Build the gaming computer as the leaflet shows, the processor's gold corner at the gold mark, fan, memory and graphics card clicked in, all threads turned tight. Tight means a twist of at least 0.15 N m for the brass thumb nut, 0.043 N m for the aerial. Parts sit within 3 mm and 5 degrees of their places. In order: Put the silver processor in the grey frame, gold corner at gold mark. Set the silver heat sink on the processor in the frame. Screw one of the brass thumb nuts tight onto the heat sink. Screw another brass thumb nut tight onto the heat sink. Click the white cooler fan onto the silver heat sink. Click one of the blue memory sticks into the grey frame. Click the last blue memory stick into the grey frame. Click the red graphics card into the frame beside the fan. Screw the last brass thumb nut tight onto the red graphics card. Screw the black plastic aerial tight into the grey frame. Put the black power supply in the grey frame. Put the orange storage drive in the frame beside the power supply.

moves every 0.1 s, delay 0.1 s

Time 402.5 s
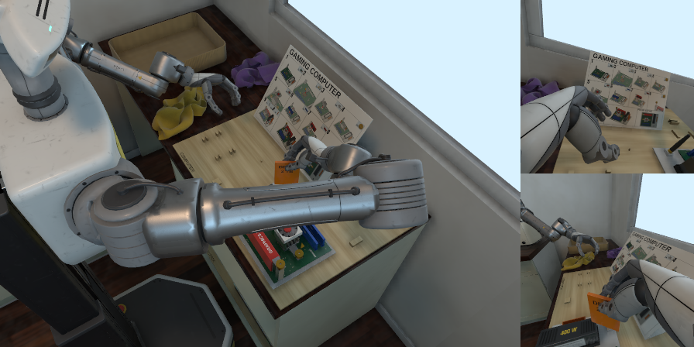C552 R514723434443582497487495599002t517542634i525560635m506559635r489547560e548624350 L474733503551564443426500433054t513484634i525414635m507414635r489413632e347673508

R441518510499470500500t500518493
R453529507500476500500t500518493
R469536504500484501500t500518493
R484533500500492501500t500518493
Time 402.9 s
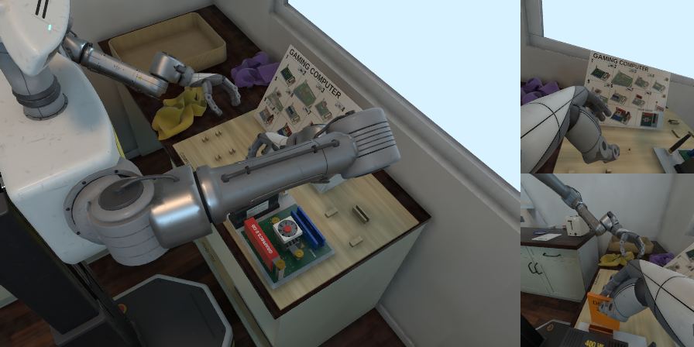C552 R493732437449582475450496587002t517542634i525560635m506559635r489547560e541632372 L474734503551564443426500433054t513484634i525414635m507414635r489413632e347672508

R494524499t500518493
R499512498t500518493
Rt500518493
Rt500518493
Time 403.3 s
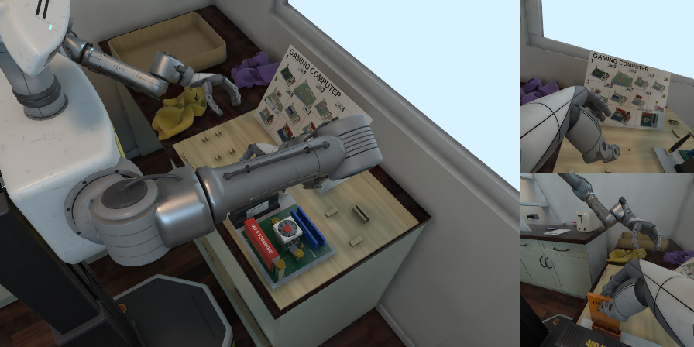C552 R490741437449582472447495584002t517542634i525560635m506559635r489547560e539638374 L475733502551564443426500433054t513484634i525414635m507414635r489413632e347673507

Rt500518493
Rt500518493
Rt499518493
Rt499518493
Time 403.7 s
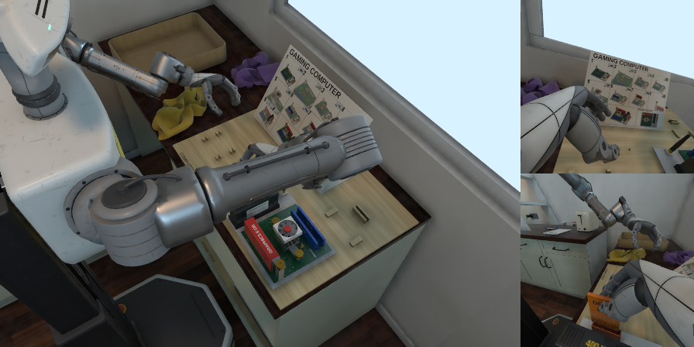C552 R490741437449582473447495585002t517542634i525560635m506559635r489547560e539638374 L474733503551564443426500433054t513484634i525414635m507414635r489413632e347672507

Rt499518493
Rt500520492i498489496m500490495
R500501499500499500500t500522491i498488496m500489495
R501503500t500523490
R501504500501499501500t500523490
R501504500501499501500t500523490m498488494
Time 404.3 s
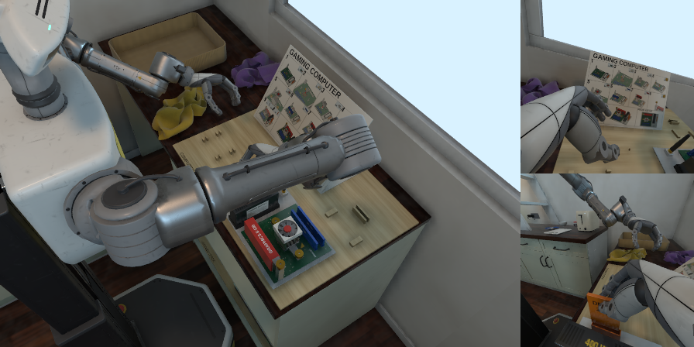C552 R490742437450582472446495584001t517542634i526560636m508559635r489547560e539640375 L474733503551564443426500433054t513484634i525414635m507414635r489413632e347672507

R501504499t500523490e499510500
R500504498t500523490e500512498
R500504498t500523490e500510498
R500504499t500523490
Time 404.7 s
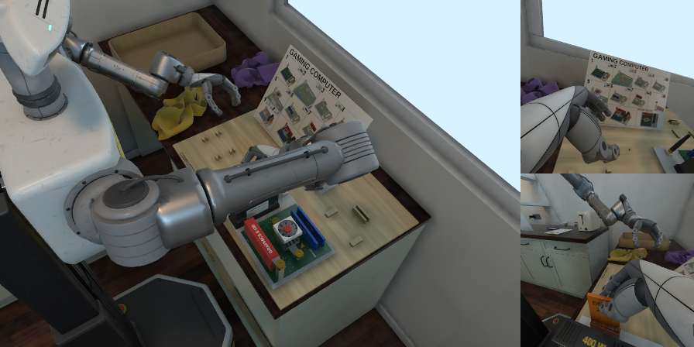C552 R491744438449581472445494583001t517542634i526560636m506559635r489547560e539643374 L474733503551564443426500433054t513484634i525414635m507414635r489413632e347672508

R499504499t500523490
R499505499t500523491
R500499499t500522491
Rt500522491i497488495
